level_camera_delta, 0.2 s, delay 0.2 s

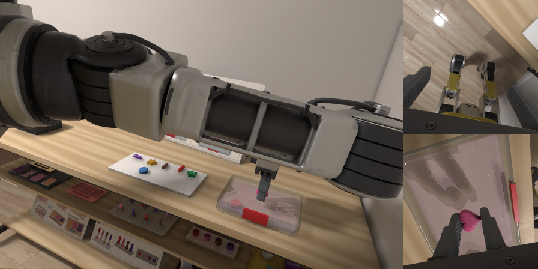R 190 350 531, -1 100 0, -42 0 -91, 28. L -421 93 565, 0 100 0, 100 0 8, 110. Base. Camera 403, 4 36 93, 100 -10 0

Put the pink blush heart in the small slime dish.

R500510500499500499473 L500500500
